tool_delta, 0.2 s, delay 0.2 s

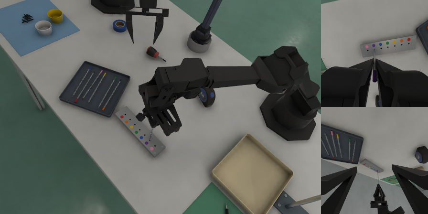R 18 543 603, 5 82 -58, 100 1 10, 66. L 62 585 312, 1 100 1, -51 0 86, 4. Camera 713, 11 84 53, 99 -14 0

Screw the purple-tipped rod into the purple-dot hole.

R500500500500500500500 L500500502500500459515
